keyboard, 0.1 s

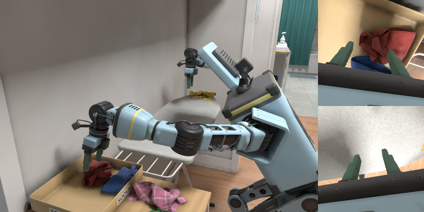R 202 426 1645, 0 100 0, 38 0 92, 49. L -254 516 846, -25 97 -2, 29 10 95, 77. Base. Camera 1466, 0 33 95, 100 1 0

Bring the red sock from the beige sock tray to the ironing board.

L> a1 f3 s1
